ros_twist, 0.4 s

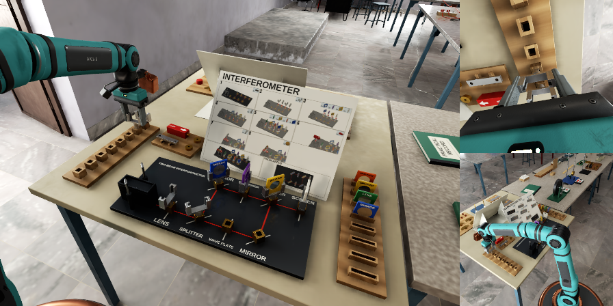R 674 311 70, 0 0 -100, -24 97 0, 61. Base. Camera 200 -468 580, 64 47 -61, 61 -79 3

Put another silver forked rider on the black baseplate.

twist: {linear: {x: -0.028, y: -0.117, z: 0.091}, angular: {x: 0.00, y: 0.00, z: -0.32}}
gripper: {position: 0.051}
cmd_vel: {linear: {x: 0.000, y: 0.000}, angular: {z: 0.000}}
